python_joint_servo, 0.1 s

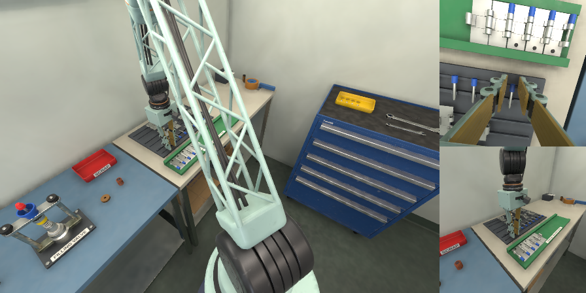R joints 25 41 114 0 26 -26, 664 -295 40, 0 0 -100, -3 100 0, 26. Torso joints 153. Camera 28 143 726, 42 -58 -70, -81 -58 0
arm.servo_j([0.434, 0.711, 1.988, -0.006, 0.447, -0.462])
arm.gripper.move(0.026)
torso.move(0.153)

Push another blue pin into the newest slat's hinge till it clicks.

arm.servo_j([0.438, 0.715, 1.991, 0.011, 0.434, -0.480])
arm.gripper.move(0.000)
